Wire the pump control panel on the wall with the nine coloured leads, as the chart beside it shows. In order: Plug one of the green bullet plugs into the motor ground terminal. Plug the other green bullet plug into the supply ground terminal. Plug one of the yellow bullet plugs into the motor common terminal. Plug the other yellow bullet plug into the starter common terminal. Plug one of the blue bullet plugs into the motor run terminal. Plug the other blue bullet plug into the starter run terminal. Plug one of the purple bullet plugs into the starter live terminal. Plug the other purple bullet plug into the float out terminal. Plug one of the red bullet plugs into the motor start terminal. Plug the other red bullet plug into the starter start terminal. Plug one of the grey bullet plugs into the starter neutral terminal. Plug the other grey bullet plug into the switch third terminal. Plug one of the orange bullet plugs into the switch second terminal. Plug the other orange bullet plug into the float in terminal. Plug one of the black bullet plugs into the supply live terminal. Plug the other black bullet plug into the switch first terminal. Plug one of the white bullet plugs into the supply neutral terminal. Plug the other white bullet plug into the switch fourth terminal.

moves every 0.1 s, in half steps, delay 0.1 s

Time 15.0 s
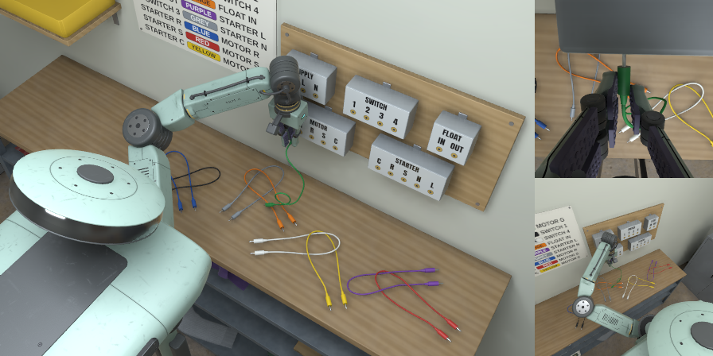C549 R510787527508599513583500445011e422761511

R506500510505500496500
R506500510505500496500
R509498514505500496500
R509498514
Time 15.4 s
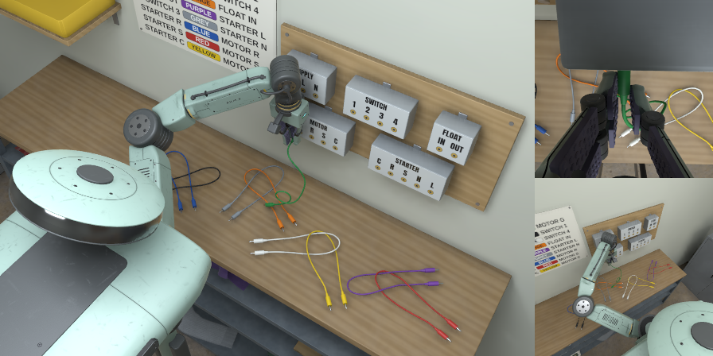C549 R511787529510599514583500444011e422762511

R510500515
R510500515
R510500515
R510500515
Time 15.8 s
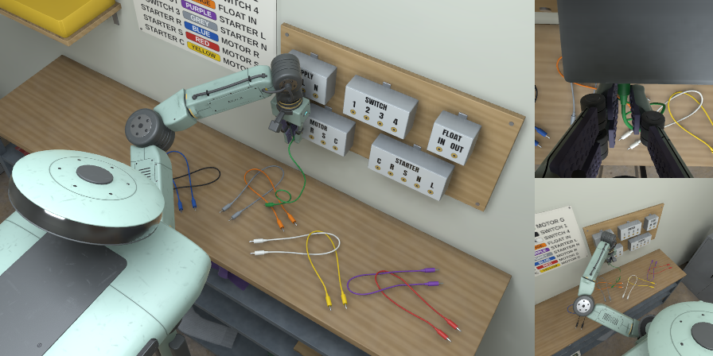C549 R512787530510599514583500444011e424762511

R511500517
R509502514e497494497
R506502510
R504502507
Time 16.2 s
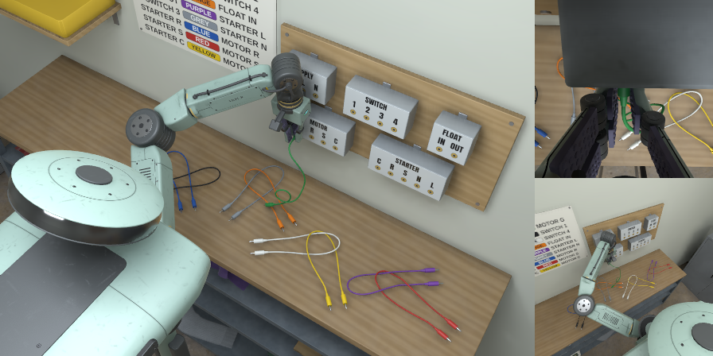C549 R512787530510598514583500444011e423761511

R504502505
R503502503
hold
hold
